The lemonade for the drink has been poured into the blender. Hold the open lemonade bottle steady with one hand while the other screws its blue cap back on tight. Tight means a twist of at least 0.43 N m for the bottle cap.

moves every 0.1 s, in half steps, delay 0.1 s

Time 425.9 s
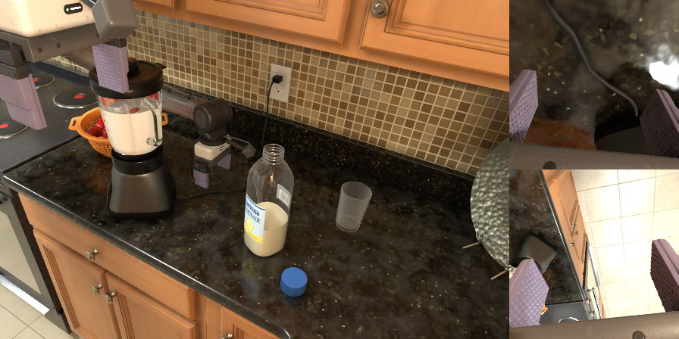C534 R458547339500600500452500412094e380514319 L482653455500600500452500412094e421614509

hold
B504500504
B513500516
B526500532
B539499548
B550497560
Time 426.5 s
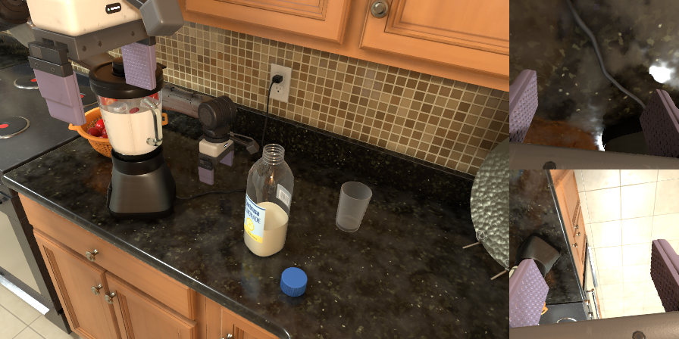C534 R468547344500600500457500410094e388514319 L486654461500600500457500410094e422614511

B557494569
B561491574
B561489575
B558486572
B551484565
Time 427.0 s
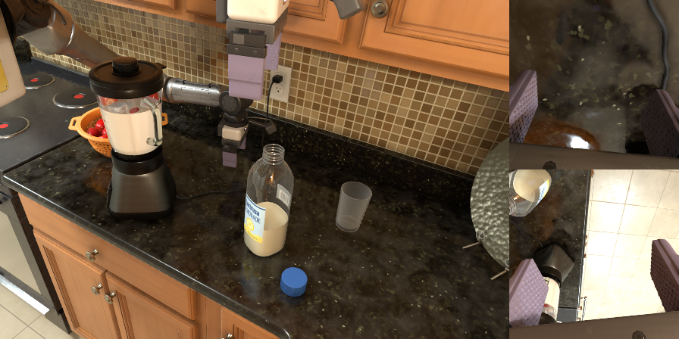C534 R509547365500600500481500402094e435514322 L497653483500600500481500402094e422614516

B542485554
B531488541
B519492525
hold
hold
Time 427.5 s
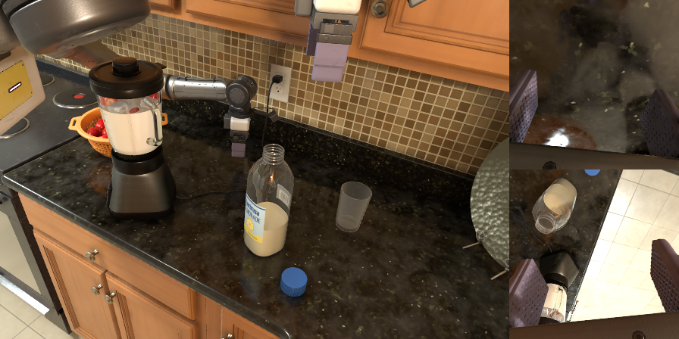C534 R529547379500600500496500400094e467514327 L499653494500600500496500400094e420614515

hold
hold
hold
hold
R502518501 L501498498503502492500
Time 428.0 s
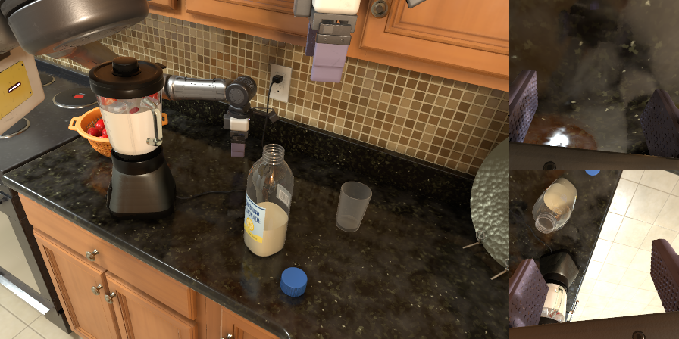C534 R529547379500600500496500400094e467514327 L499653494500600500496500400094e420614516

R504540501500502500497 L502496497506508485500
R509576502500506500500 L503492492510516473500
R512604501500506500495 L506490489511522461500
R512624501500508500500 L508486486512528454500
R510628500500508500497 L508484483510532453500
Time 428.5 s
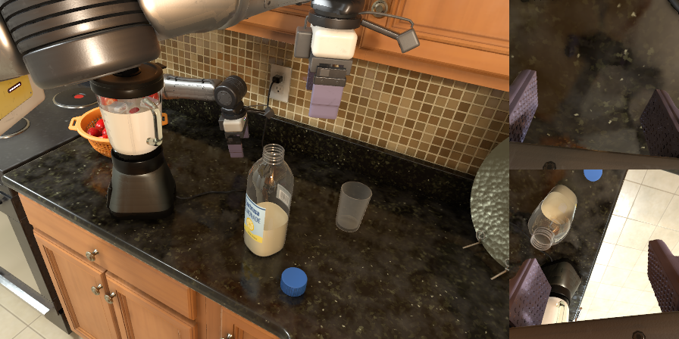C534 R531564379500600500493500400089e470521325 L500652493523597506485509402094e415614518

R510628497500508500500e516558495 L510482477507534453500
R506628495500508500497 L510482473502536454500
R502628494500508500500 L511480468496538455500
R501630496500508500500 L511478466491538456500
R497628498500510500500 L509478462487536458500
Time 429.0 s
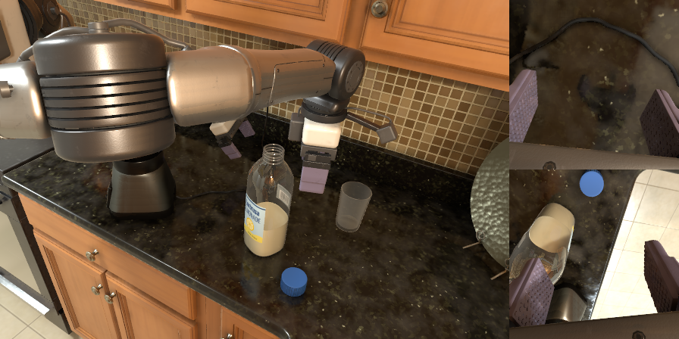C534 R532597379500600500485500401083e474537323 L502647486560580495462523410094e402612524

R492628497500508500496 L507476458481534458500
R487626500501508498500 L505474454477530460500
R486628502501508498500e503562512 L506472452473526462500
R482626507500508500500e498564516 L504470451470522463500
R482622507500506500497e497568520 L501470451468518466500
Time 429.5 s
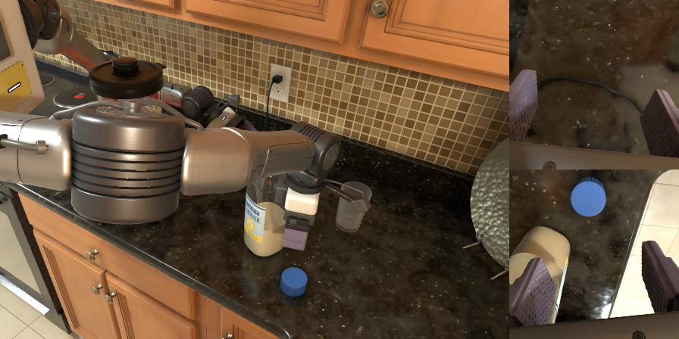C534 R530630379500600500478500403079e475554324 L504640474578551464447523418094e395610526

R480610510500504500500 L499472454470512470500
R484590508500504500500 L497476463472508477500
R488560506 L498482473479506484500
R492538504501502498500 L499488484487504490500
R498516503 L502494491
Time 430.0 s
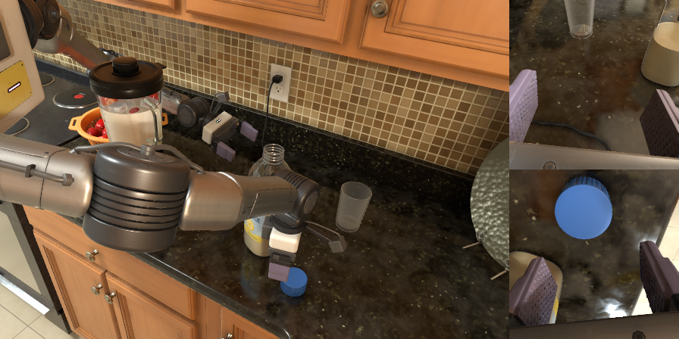C534 R526653381499600500474500403076e474569329 L503634465582524448444516419094e394609527

hold
hold
hold
hold
R512508497500500500497
R524516495
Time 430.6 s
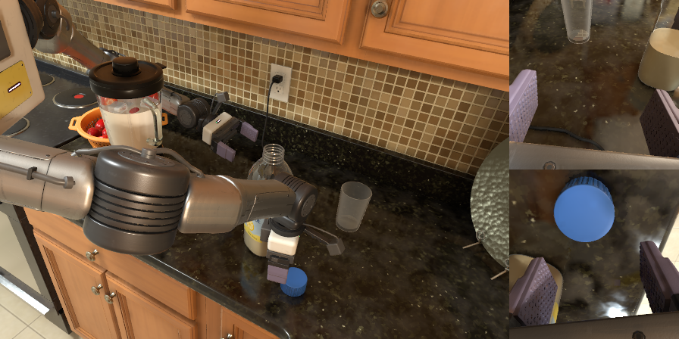C534 R525655381500600500474500403076e474571329 L504634464582523447444515419094e395609527

R535530496
R541538495
R528544496
R511542498
R501534498
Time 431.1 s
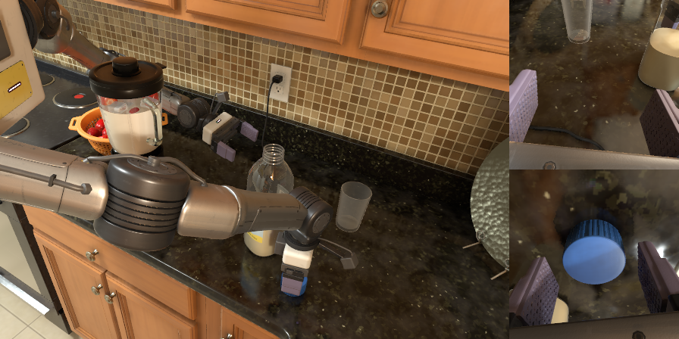C534 R533663380500600501474500403073e472580339 L504634464582523447444515419094e395609527

R500522500
R503510500
hold
hold
R498500499500500500460
R500500500500500500460
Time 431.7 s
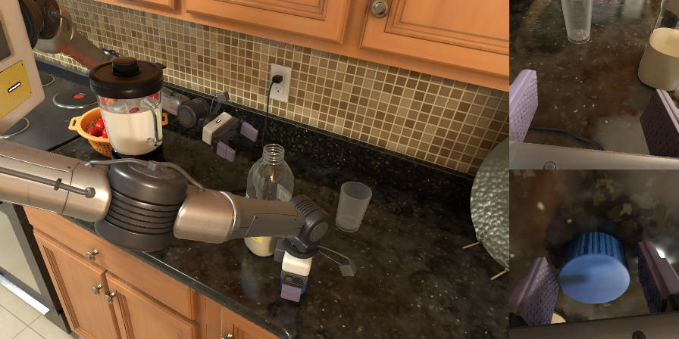C534 R533667380500600500474500403073e470584343 L504634464582523447444515419094e395609527

R500500500500500500460
hold
R500500500500500500460
R500500500500500500460
R500500500500500500490
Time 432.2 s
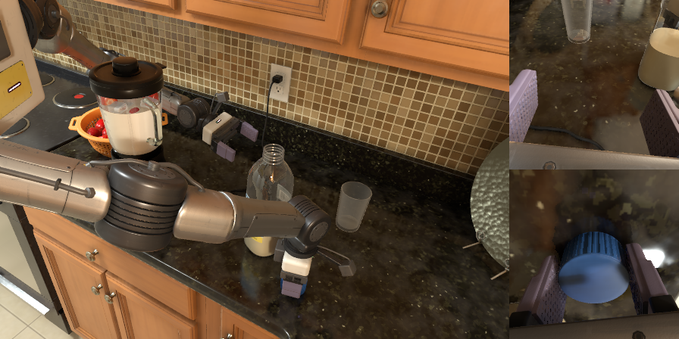C534 R533667380500600500474500403054e470584343 L504634464582523447444515419094e395609527

R500500500500500500490
R500500500500500500490
hold
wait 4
R502482497500498500500 L501498496498502499500
R505460496500494500500 L503494490
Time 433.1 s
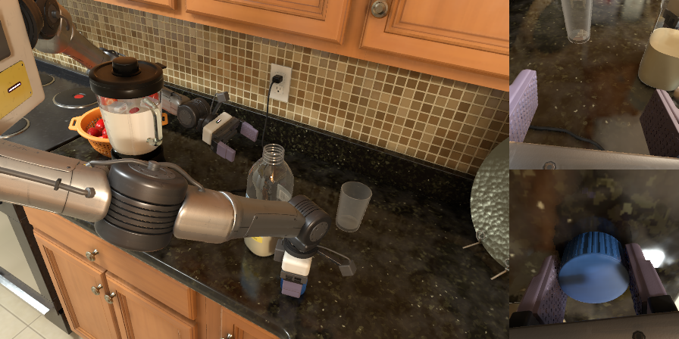C534 R533667380500600501474500403053e470584343 L504634464582523447443515419094e395609527

R510424493498490499500 L506488479496506499500
R511398496499486502500 L506484469491508498500
R510378500500482500500 L508480466490510497500
R506372505500480500500 L506478462490512497500
R503372510500480500500 L505476459491512496500
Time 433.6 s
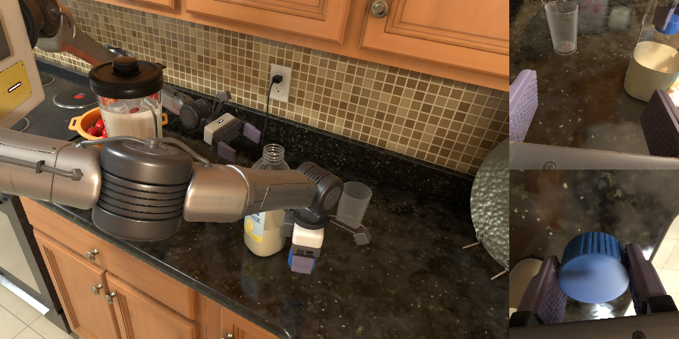C534 R535644379501600500486500401054e474570334 L505630458579518441439511422094e400607528

R498374519500480503500 L505474456490512497500
R491378528499480502500e504424495 L503474452490512497500
R485380536500478500500e502424504 L503470450490514497500
R476386549500478500500e499428512 L502468444490514497500
R466396562500476503500 L501464441488514499500
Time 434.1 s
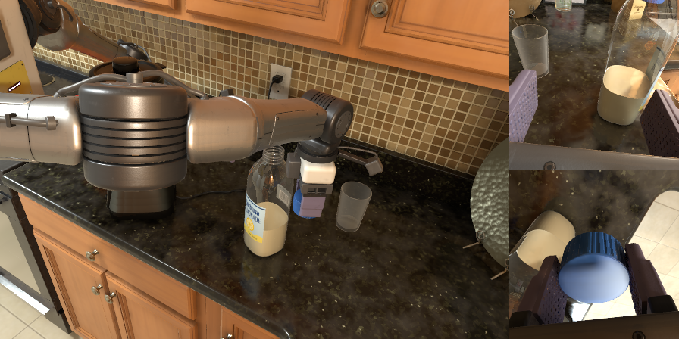C534 R534612385501600500504500400054e476550330 L506623446572510431430506428094e410603529

R455414577499476502500 L499464437488516499500
R449434585500478500500 L498462439490516497500
R448456583500480500500 L498466446490512497500
R452476571500484500500 L496472455491510498500
R465492551502488501500 L497482468
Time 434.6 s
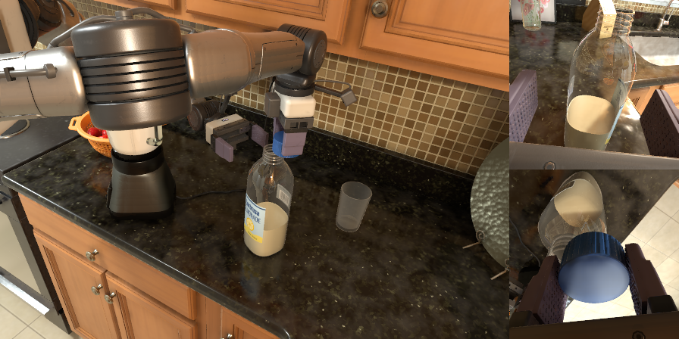C534 R522594405500600499523499403054e475538338 L506615431563502423423501437094e420601526

R478496533 L500486483498504499500
R490500513500498500500 L499496492
hold
L500500500
hold
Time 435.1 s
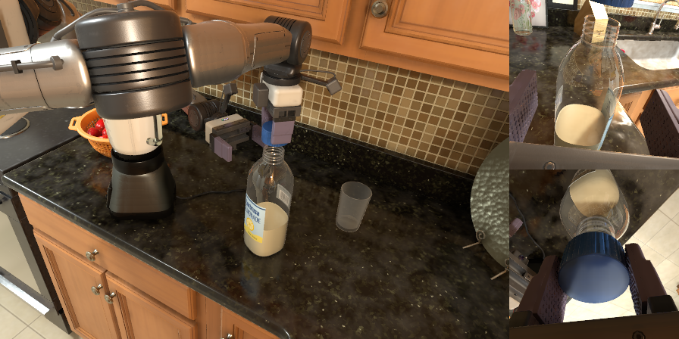C534 R518594411500600500527500404054e474537343 L505612427561500421421500439094e423601524

L502500497
R500502500 L512498484
R500504500 L524498468
R500508500 L537496450
R501510498 L543498442
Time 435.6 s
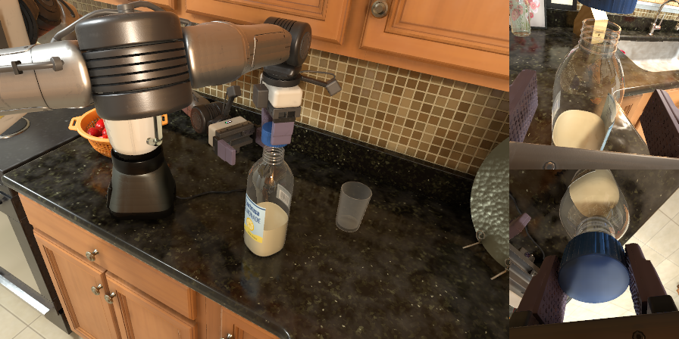C534 R518594411500600500527500404054e474537343 L509612423561500421421500439094e425604521

R501512498 L543500442
R501510498 L540504450
R500508500 L530512463
R500506500 L521518476
L510520487
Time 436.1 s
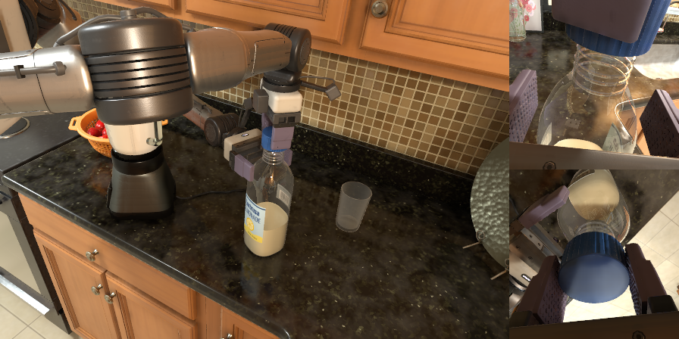C534 R518597411500600500527500404054e475539343 L518613410561500421421500439094e435611508

L505516494
hold
hold
hold
L500500500499500502495
hold
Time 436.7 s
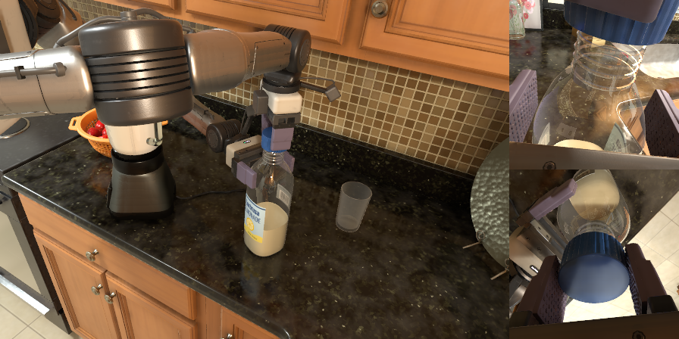C534 R518597411500600500527500404054e475539343 L519616409561500421421500439094e436611506

hold
hold
L500500500501500498495
hold
L500500500500500500495
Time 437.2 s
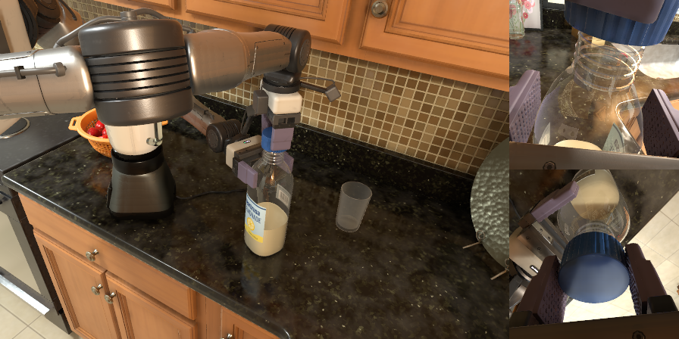C534 R518597411500600500527500404054e475539343 L519616409561500421421500439088e436611506

hold
L500502500500500500495
hold
R500502500
R500504500 L500502500500500500495
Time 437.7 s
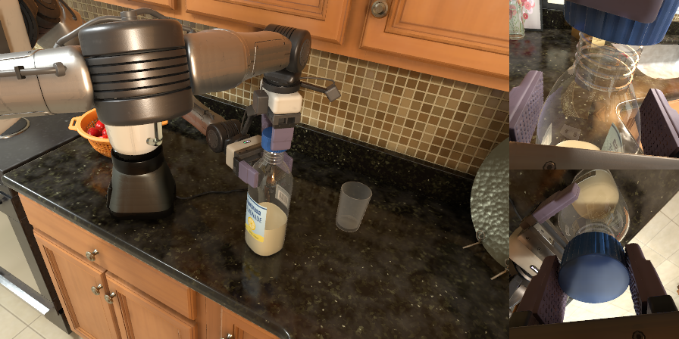C534 R518597411500600500527500404054e475539343 L519616409561500421421500439084e436611506

R500508500
R500514500 L500502500500500500505
R500516500
R500512500 L500502500500500500505
R500506500
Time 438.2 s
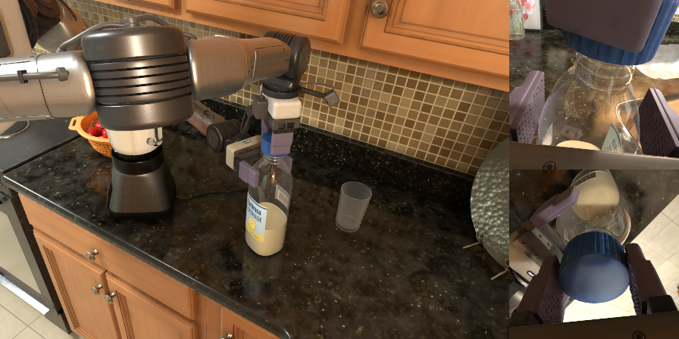C534 R518600411500600500527500404054e475540343 L519616409561500421421500439082e436611506

hold
hold
L500502500502500501505
hold
hold
L500502500500500500500
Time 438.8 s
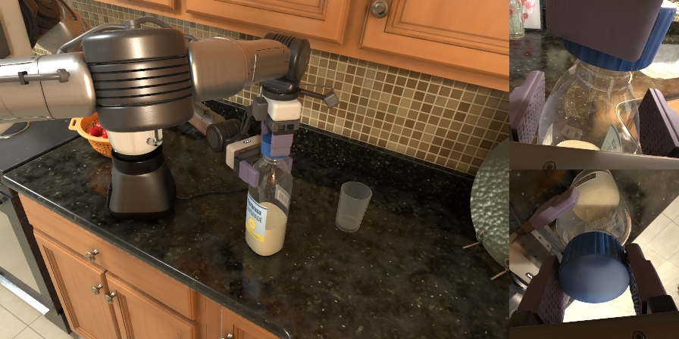C534 R518600411500600500527500404054e475541343 L519616409561500421421500439082e436611506

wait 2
R500504500
R500508500
R499516502
R499522502
R500520500
R501514498500504500500
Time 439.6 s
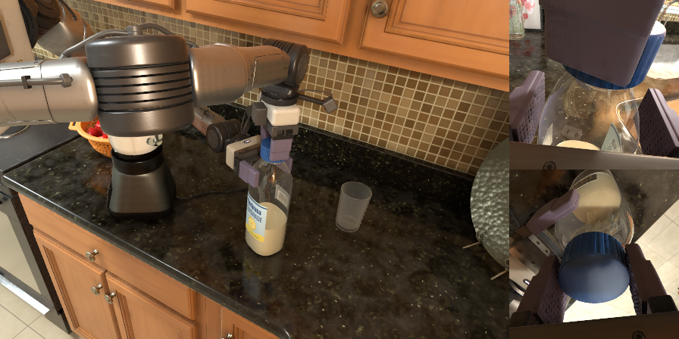C534 R518604411500600500527500404054e475542343 L519616409561500421421500439082e436611506

R500506500500522500500
R498504499500548500500e499490504
R498504499500574500500
R500504500499594502500
R499504502499608502500
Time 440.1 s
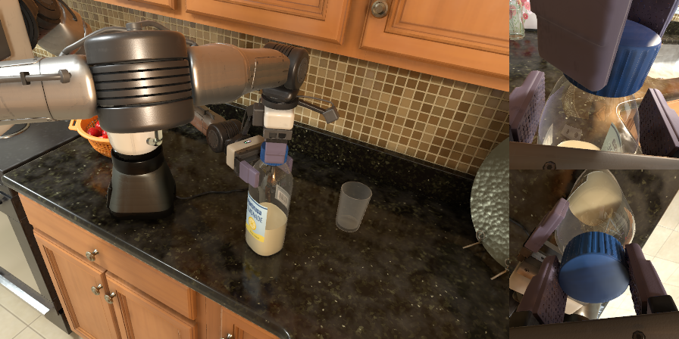C534 R518605411500600501490501401054e475542343 L519616409561500421421500439082e436611506

R499504502499616502500
R498504499500620500500
R500504500500620500500e497484508
R499504502500620500500
R499504502502618501500
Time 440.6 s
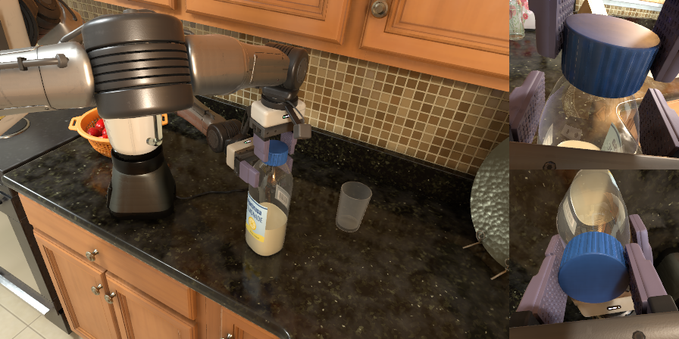C534 R518605411501600500410500456054e474539344 L519616409561500421421500439082e437611506

R499504502502620501500
R499504502502620501500
R499504502502620501500e496482515
R500504500502620501500
R499504502502618501500
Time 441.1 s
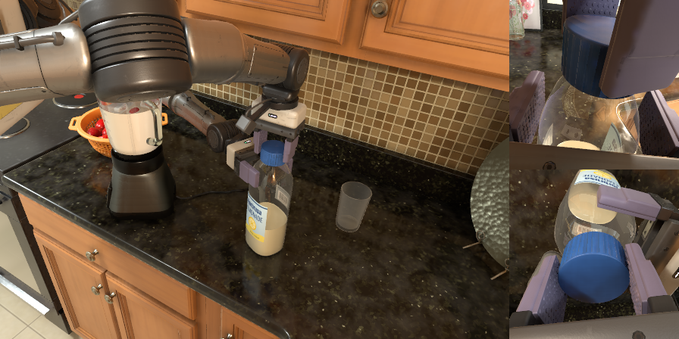C534 R518605411500600500417501555054e473535347 L519616409561500421421500439082e437611506

R499504502502618501500
R499504502502618501500
R499504502503620500500
R500504500503620500500e499494504
R500504500503618500500
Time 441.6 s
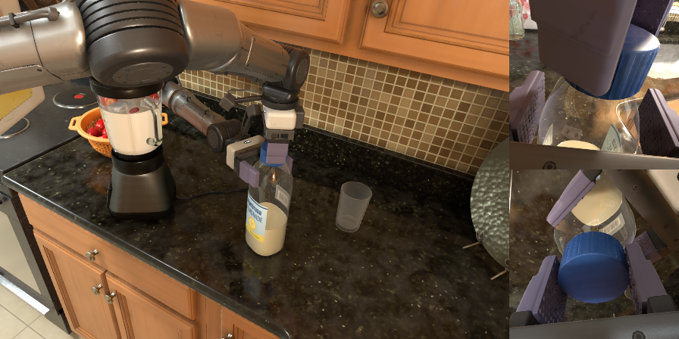C534 R518605411500600499505501600054e472530350 L519616409561500421421500439082e437611506

R500504503501614498500e501504498
R500504503501610498500
R502504501501600498500
R500504500501586498500e501502496
R499504502501570498500
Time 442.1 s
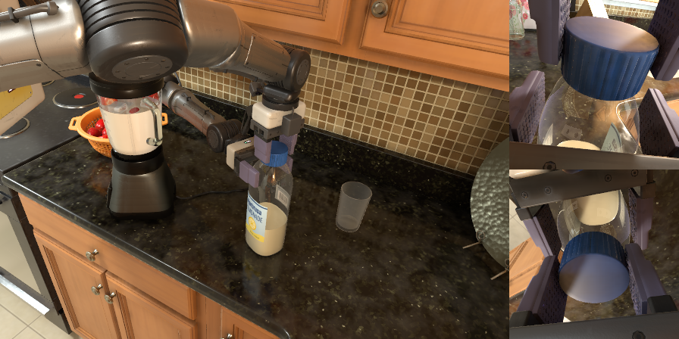C534 R518605411499600499583501555054e472529351 L519616409561500421421500439082e437611507

R502504501501558498500
R502504501501546498500
R502504501501536498500
R502504501502522497500
R503504500
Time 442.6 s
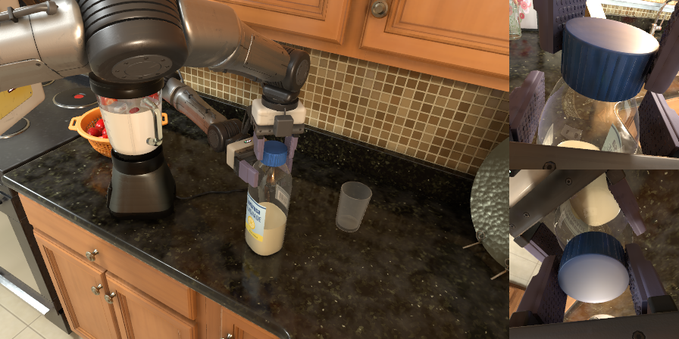C534 R518605411499600500598501521054e472529351 L519616409559500419419500441082e438608508

R503504500500510497500
R503504500500508497500
R503504500500506497522 L500502500500496500512
hold
R503504500500506497500
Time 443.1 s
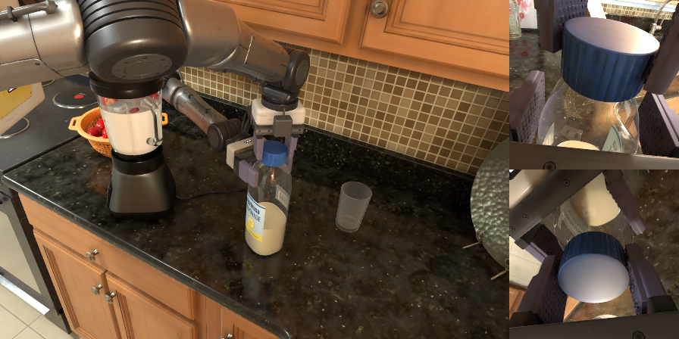C534 R518605411499600500598501519054e472529351 L519616409559500420420500441082e438608508

L502500501
hold
hold
hold
R502492501 L495496506
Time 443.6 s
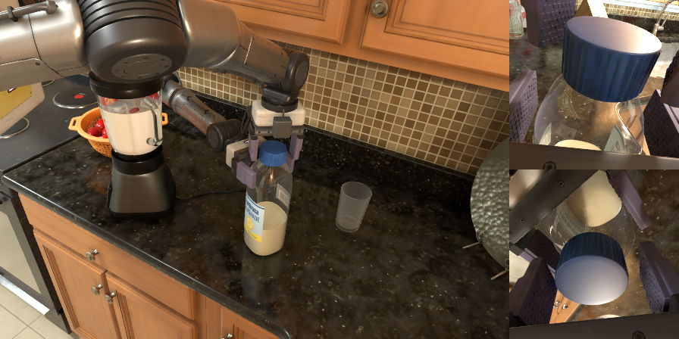C534 R518606411500600500599500517076e472529351 L519616409561500420420500439094e437610507

R500484500500500500504 L488492516
R498472503 L476486532
R494462505500500500508 L465482544
R487454510 L459482552
R482452514500500500509 L458484556
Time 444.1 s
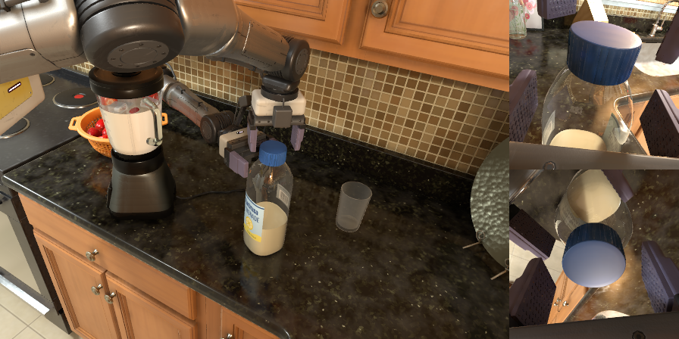C534 R517599411500600500599500517083e471526351 L514613416561500421421500439094e432609512

R473456522 L457486558
R464458528500500500504 L456490559
R455464534 L458494556
R453470537 L462498551
R456478535 L469500542
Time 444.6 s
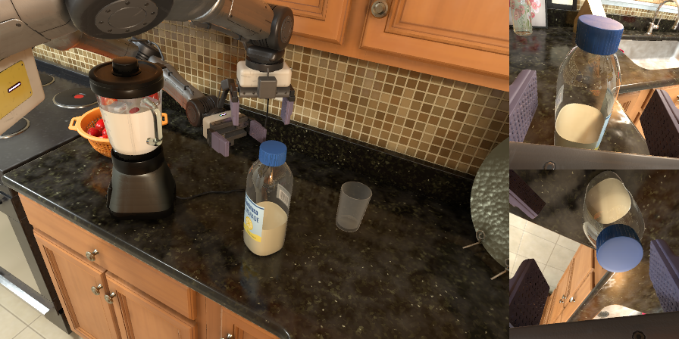C534 R509589418500600500599500516092e467517352 L503610431561500421421500439094e421599526

R464484528 L476502532
R474490518 L486500519
R484496511 L492500511
R492498507
R498500503
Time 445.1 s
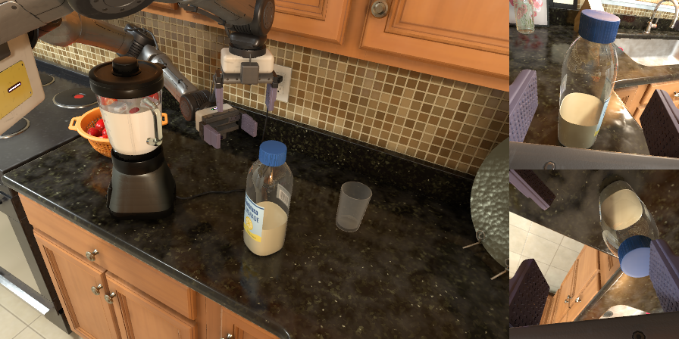C534 R502586424500600500599500517092e465513356 L498610437561500421421500439094e417592533

R500500500
hold
hold
hold
hold
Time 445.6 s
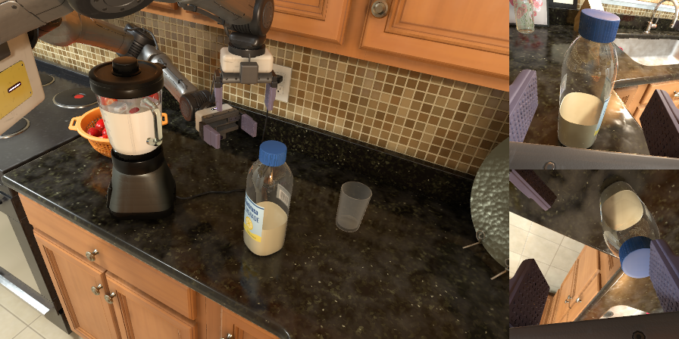C534 R501586424500600500599500517092e465513356 L498610437561500421421500439094e416592533

hold
hold
hold
hold
hold
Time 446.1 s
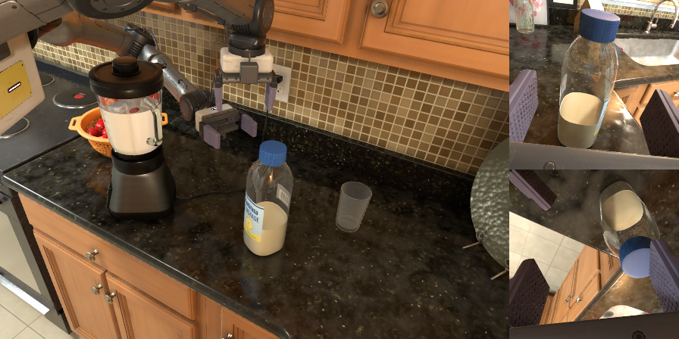C534 R501586424500600500599500517092e465513356 L498610437561500421421500439094e416592533

done
